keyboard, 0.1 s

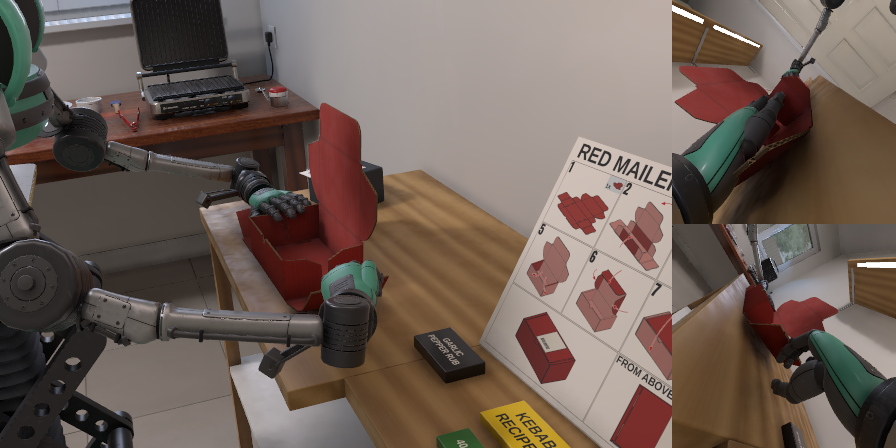R -2 504 942, 32 71 62, -28 -56 78, 25, tips 16 26 124, 24 67 125, 6 66 125, -10 40 66, -21 39 60. L -142 556 1331, 37 75 -54, -25 64 72, 30, tips 56 -104 74, 27 -144 96, 4 -153 102, -18 -145 97, -40 -123 85. Base. Camera 543, -3 36 93, 100 8 0

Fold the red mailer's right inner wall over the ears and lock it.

R> a6 f1 w15 x3 index -1 1 0 L> x3
